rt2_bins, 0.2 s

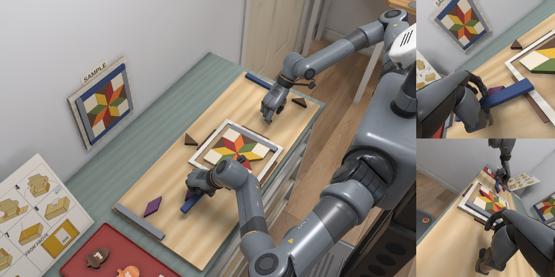R 428 -182 61, 1 0 -100, 27 96 0, 26, tips 17 18 108, 27 75 109, 6 44 74, -13 40 67. L 492 243 69, -1 0 -100, -100 -4 1, 7, tips 17 -29 108, 25 -60 109, 6 -44 64, -13 -42 57. Camera 133 831 1181, 31 -55 -77, -86 -50 1

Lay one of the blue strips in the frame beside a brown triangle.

0 118 95 128 127 129 127 187 128 128 128 128 128 128 128 128 128 128 128 128 141 92 128 128 128 130 255 128 128 128 128 128 128 128 128 128 128 128 128
